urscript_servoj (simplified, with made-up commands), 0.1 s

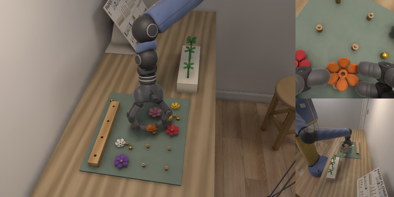R joints 68 28 -94 91 -60 0 111, 693 34 52, -16 40 -90, 81 58 11, 36, tips 0 -32 159, 15 27 160, -15 27 160. Torso joints 899. Base. Camera 427 575 817, 31 -63 -71, -92 -39 -6
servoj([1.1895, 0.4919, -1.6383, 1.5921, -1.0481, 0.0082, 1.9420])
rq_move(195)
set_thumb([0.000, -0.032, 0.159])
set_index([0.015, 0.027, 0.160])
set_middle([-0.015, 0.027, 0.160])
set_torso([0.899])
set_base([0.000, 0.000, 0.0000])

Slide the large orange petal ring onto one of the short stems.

servoj([1.2196, 0.5666, -1.6394, 1.6575, -1.0654, 0.0079, 1.9627])
rq_move(220)
set_thumb([0.000, -0.029, 0.158])
set_index([0.015, 0.025, 0.159])
set_middle([-0.015, 0.025, 0.159])
set_base([0.000, 0.000, 0.0004])
